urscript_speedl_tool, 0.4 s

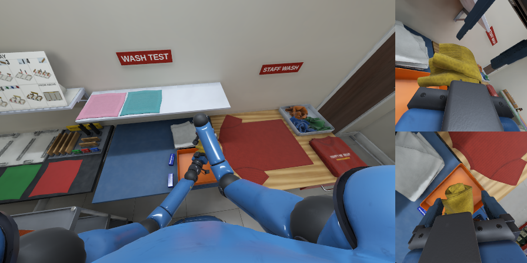R 66 684 476, 23 96 18, 90 -14 -42, 94. L 58 745 455, 42 4 91, 74 -59 -32, 7. Base. Head -6 52. Camera 1761, 0 79 62, 100 0 0

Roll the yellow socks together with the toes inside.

speedl(in_tool([-0.009, -0.006, 0.113, -0.05, -0.24, -0.02]), a=5) # right
rq_move(1) # right
speedl(in_tool([0.000, 0.000, 0.000, 0.00, 0.00, 0.00]), a=5) # left
rq_move(255) # left
set_base([0.000, 0.000, 0.000])
set_head([0.00, 0.00])
